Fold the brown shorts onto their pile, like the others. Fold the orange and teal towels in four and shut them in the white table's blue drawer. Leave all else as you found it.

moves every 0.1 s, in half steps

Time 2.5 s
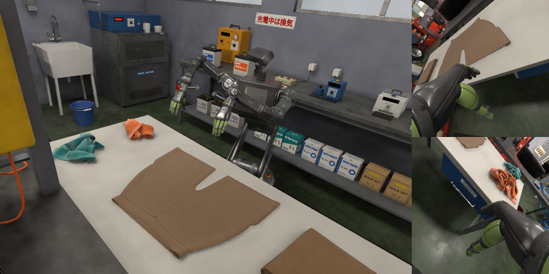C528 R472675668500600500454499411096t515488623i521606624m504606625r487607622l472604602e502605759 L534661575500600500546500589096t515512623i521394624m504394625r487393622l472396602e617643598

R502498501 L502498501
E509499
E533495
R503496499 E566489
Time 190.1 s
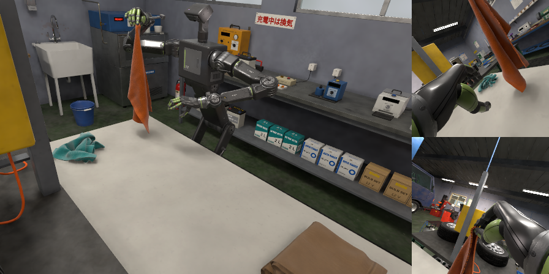C528 R418532603499548413474415453000t516537622i521547625m505543623r488547622l472584610e382575702 L473635569435576502576565508063t515492624i521414625m504414625r487414622l473414610e594593577

hold
hold
hold
hold
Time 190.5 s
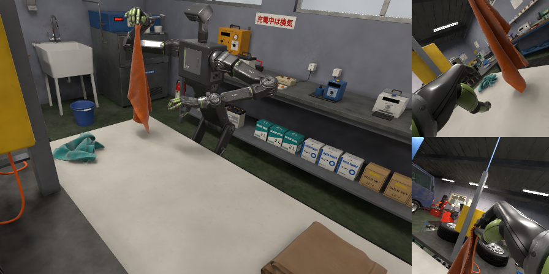C528 R418532603499548413474415453000t516537622i521547625m505543623r488547622l472584610e382575702 L473635569435576502576565508063t515492624i521414625m504414625r487414622l473414610e594593577

hold
hold
hold
hold
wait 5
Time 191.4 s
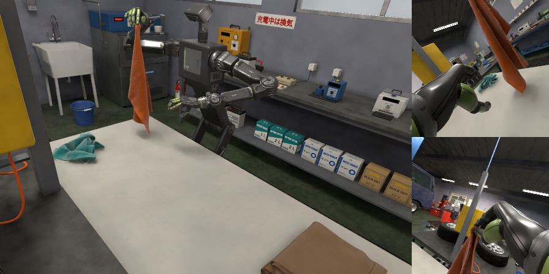C528 R418532603499548413474415453000t516537622i521547625m505543623r488547622l472584610e382575702 L473635569435576502576565508063t515492624i521414625m504414625r487414622l473414610e594593577

hold
hold
hold
hold
L499498506506498499500
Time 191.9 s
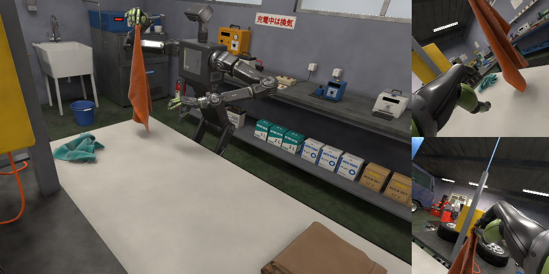C528 R418532603499548413474415453000t516537622i521547625m505543623r488547622l472584610e382575702 L473635569435576502576565508063t515492624i521414625m504414625r487414622l473414610e594593577

L495498511513498499500t500499500i500501500m500501500r500501500l500501500
L490500515518496497500
L488500519523494498500t500498500r500502500l499499499
L486500522525494497500t500493500i500503500m500501500l499497498
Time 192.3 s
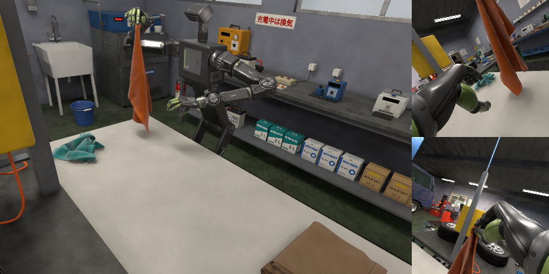C528 R418532603499548413474415453000t516537622i521547625m505543623r488547622l472584610e382575702 L471636572436576510576561519061t515491624i521415625m504415625r487415622l473418611e593594576

L488502523529494495500t500499500i500501500r500502500l499496498
L486504522529494495500t501491500i500505500m500503500l499497498
L486504522529494495500t500500501i500501500m501500500r500502500l499497498
L486504522530494497500t500496500i500503500m500501500l499498498
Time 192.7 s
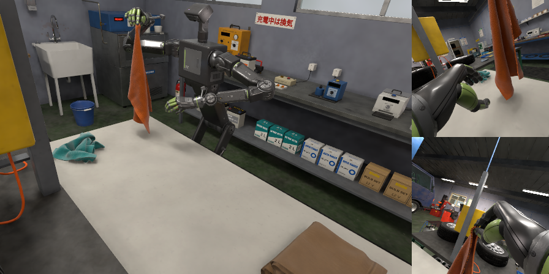C528 R418532603499548413474415453000t516537622i521547625m505543623r488547622l472584610e382575702 L468637577438575525578552536052t515484624i521419625m504417625r487417622l473418611e590597574

L486506522530492497500t500503500i500501500m500502500r500502500l499498499
L485506521529492495500t500502500l499500498
L485506521528494496500t500501500m499500500r500502500l500501499
L486506522529494499500m500502500
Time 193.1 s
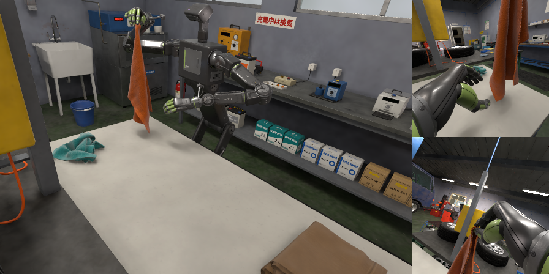C528 R418532603499548413474415453000t516537622i521547625m505543623r488547622l472584610e382575702 L464638582439569538577540550052t515486625i521420625m504418625r487419622l473417609e588604575

L487508520528492504500m500501500l500501500
L486510519525490509500t500495500i500503500m500502500
L487510520525490513500t500499500i500501500m500501500
L488512523524490515500t500501500
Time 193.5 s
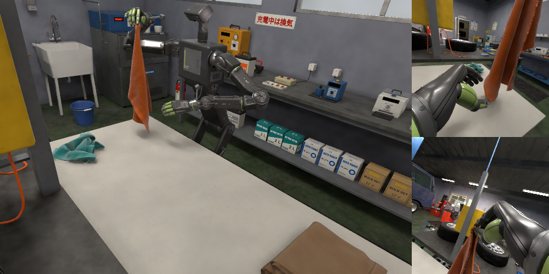C528 R418532603499548413474415453000t516537622i522547625m505543623r488547622l472584610e382575702 L461640587432556547571532563048t515484625i521422625m504420625r487420622l473418609e586615580

L486512522523490517500t500502500m500501500r500501500
L486514522525490516500
L486514522525490516500
L486514522524488515500
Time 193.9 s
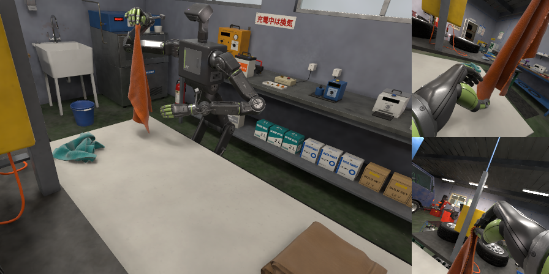C528 R418532603499548413474415453000t516537622i522547625m505543623r488547622l472584610e382575702 L457643591423538550562528574049t515485625i521421625m504421625r487420622l473418609e585628591

L486516522524488515500l500501500
L486516522523490517500
L486518522523490517500
L486518519525490516500
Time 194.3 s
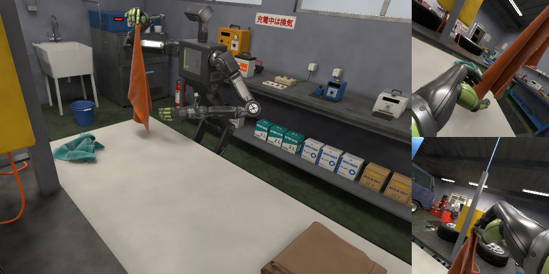C528 R418532603499548413474415453000t516537622i522547625m505543623r488547622l472584610e382575702 L454646596415519549552520583049t515485625i521421625m504421625r487420622l473419609e582637603

L485518521525490516500t500499500i500501500r500501500
L485518521524490515500m500501500
L487518520524490515500
L487518520522490514500
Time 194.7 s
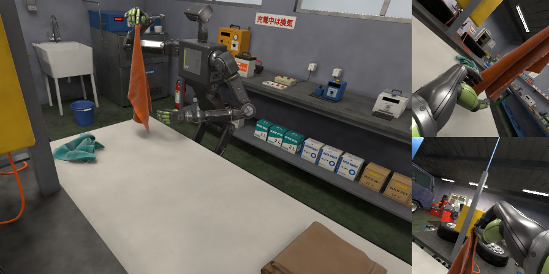C528 R418532603499548413474415453000t516537622i522547625m505543623r488547622l472584610e382575702 L450650600410500544544509589048t515485625i521422625m504422625r487421622l473419609e577644612

L487516518520490513500
L490514515517492511500
L494510510512494507500
L497504505507498504500
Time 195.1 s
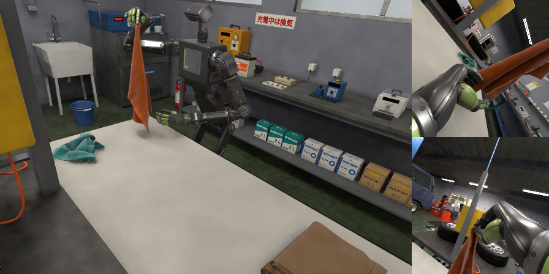C528 R418532604499548412474415453000t516537622i522547625m505543623r488547622l472584610e382575702 L447652603408487537538501593048t515484625i521422625m504422625r487421622l473419609e573647618

hold
hold
hold
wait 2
L503498502
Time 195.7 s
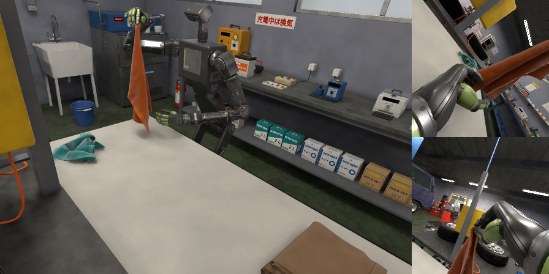C528 R418532604499548412474415453000t516537622i522547625m505543623r488547622l472584610e382575702 L447653603408486537538500593048t515484625i521422625m504422625r487421622l473419609e573648618

L504498500
hold
hold
hold
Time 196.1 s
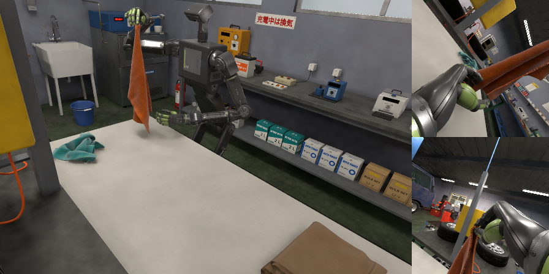C528 R418532604499548412474415453000t516537622i522547625m505543623r488547622l472584610e382575702 L448653603408486537538500593048t515484625i521422625m504422625r487421622l473419609e573647618

L492496505i500501500l500501500
L482496510t500499500r500501500l500502500
L473494514t500494499i500503500m500502500
L469492516t500499500i500501500m500501500r500501500
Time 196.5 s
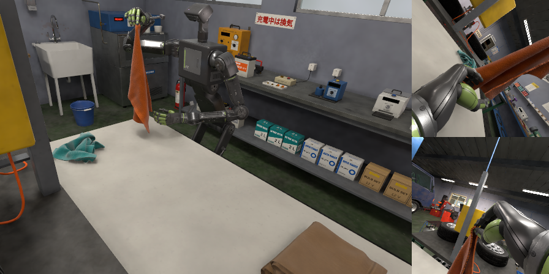C528 R418532603499548412474415453000t516537622i522547625m505543623r488547622l472584610e382575702 L443652605408486537538500593043t515481624i521424625m504423625r487422622l473421609e570649620

L465492518m500501500r500501500
L465492518t500501500m500501500r500501500l500501500
L465492518r500501500
L466492517i500501500
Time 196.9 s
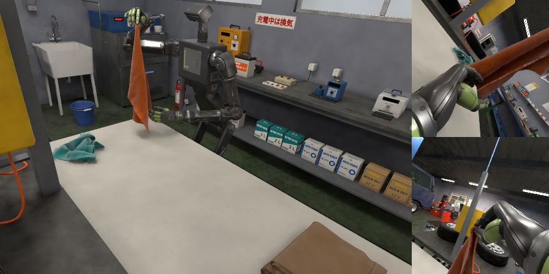C528 R418532604499548412474415453000t516537622i522547625m505543623r488547622l472584610e382575702 L434650609408486537538500593044t515482624i521424625m504424625r487423622l473421609e562653626

L473492514
L480494509
L490496505
hold
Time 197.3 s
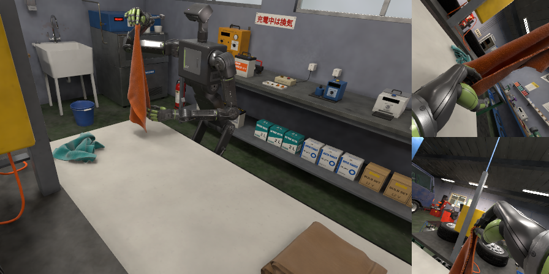C528 R418532604499548412474415453000t516537622i522547625m505543623r488547622l472584610e382575702 L430650610408486537538500593043t515482624i521424625m504424625r487423622l473422609e557655629

hold
Lt500496500i500505500m500505500r500505500l500505500
hold
Lt500496500i500505500m500505500r500505500l500505500
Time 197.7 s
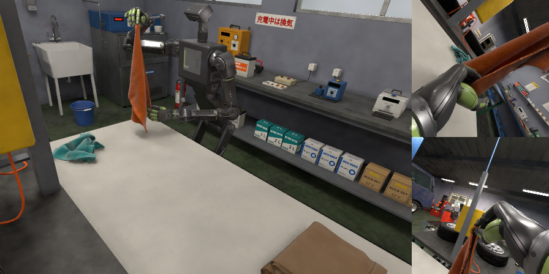C528 R418532604499548412474415453000t516537622i522547625m505543623r488547622l472584610e382575702 L430650610408486537538500593036t515479624i521429625m504428625r488428622l473426609e557655629

Lt500496500i500505500m500505500r500505500l500505500
Li500505500m500505500r500505500l500505500
Lt500496500i500505500m500505500r500505500l500505500
Lt500496500i500505500m500505500r500505500l500505500
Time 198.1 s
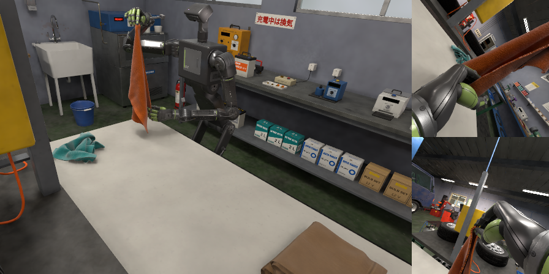C528 R418532604499548412474415453000t516537622i522547625m505543623r488547622l472584610e382575702 L430650610408486537538500593025t515475624i521435625m504435625r488434622l472432609e557655629

Lt500496500i500505500m500505500r500505500l500505500
Lt500496500i500505500m500505500r500505500l500505500
Lt500496500i500505500m500505500r500505500l500505500
Lt500496500i500506500m500505500r500505500l500505500
